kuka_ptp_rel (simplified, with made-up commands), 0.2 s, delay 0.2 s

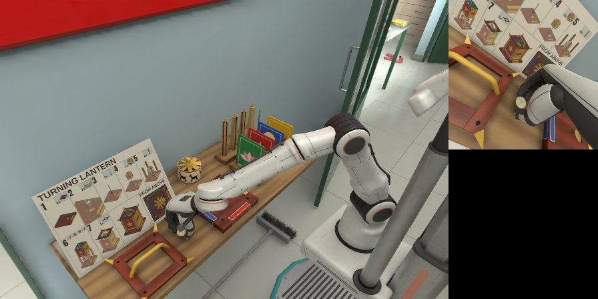R joints -59 25 95 -57 52 68, 475 520 25, 0 0 -100, 100 10 0, 31, tips 21 39 177, 34 92 178, 9 90 178, -14 57 94, -31 56 85. Torso joints 389. Base. Camera -145 899 948, 58 -54 -61, -66 -75 3

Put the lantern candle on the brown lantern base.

PTP_REL {A1 0.01, A2 -0.27, A3 -0.20, A4 0.21, A5 0.40, A6 -0.59}
GRIP(14.1)
SET_thumb({thumb_x 0.1, thumb_y -2.5, thumb_z -0.1})
SET_ring({ring_x 0.0, ring_y 0.0, ring_z -1.4})
SET_little({little_x 0.5, little_y 1.0, little_z -2.2})
